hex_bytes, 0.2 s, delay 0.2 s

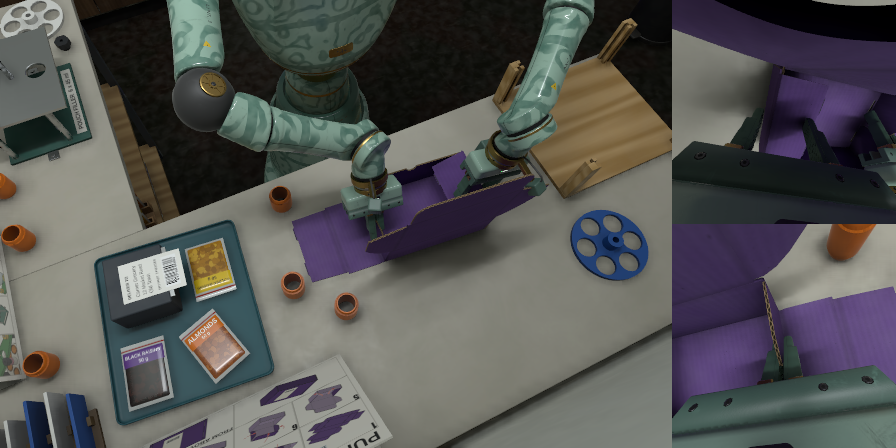R 92 888 363, 16 86 -48, -95 0 -31, 2. L 285 834 438, -15 99 -8, -93 -17 -33, 56. Camera 907, 1 92 40, 100 -1 0

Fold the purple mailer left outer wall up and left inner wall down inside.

8007FF800800800800FFF7C27E588692C9F682A9EE
